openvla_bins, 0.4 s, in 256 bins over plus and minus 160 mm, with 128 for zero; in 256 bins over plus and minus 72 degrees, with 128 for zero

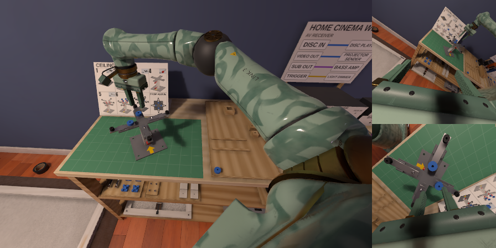R -198 -82 559, 1 73 68, -93 -24 28, 39. L -421 260 35, 1 -23 97, 93 -35 -9, 110. Base. Head -39 43. Camera 533, 0 -74 -68

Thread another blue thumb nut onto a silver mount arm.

128 128 128 128 128 128 91 128 128 128 128 128 128 255 91 73 139 128 128
